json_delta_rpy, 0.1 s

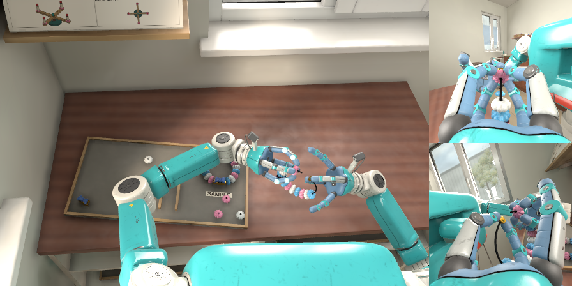R 344 -104 224, -16 89 42, 38 45 -81, 6, tips 0 -9 123, 76 0 122, 0 10 123, -76 0 122. L 371 -60 225, -53 -80 29, -49 57 66, 21, tips 0 18 123, 17 0 123, 0 -16 122, -17 0 123. Base. Camera -138 196 1080, 57 -5 -82, -3 -100 4

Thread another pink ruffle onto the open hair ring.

{"right": {"grip": 0.00}, "left": {"grip": 0.05, "thumb": {"thumb_x": 0.0, "thumb_y": 2.0, "thumb_z": 0.8}, "index": {"index_x": 2.5, "index_y": 0.5, "index_z": 1.0}, "middle": {"middle_x": 0.0, "middle_y": -2.8, "middle_z": 1.3}, "ring": {"ring_x": -2.5, "ring_y": 0.5, "ring_z": 1.0}}}
